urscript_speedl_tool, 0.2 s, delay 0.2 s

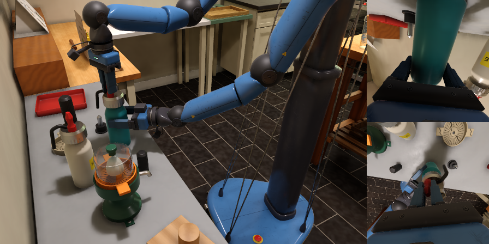R -242 403 809, 0 100 0, -75 0 67, 18. L -242 526 829, -99 8 14, -14 0 -99, 75. Base. Camera 640, -1 55 83, 100 1 0

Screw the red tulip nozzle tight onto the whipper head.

speedl(in_tool([0.000, 0.000, 0.000, 0.00, 0.00, 0.00]), a=5) # right
rq_move(162) # right
speedl(in_tool([0.000, 0.000, 0.000, 0.00, 0.00, 0.00]), a=5) # left
rq_move(0) # left
set_base([0.000, 0.000, 0.00])
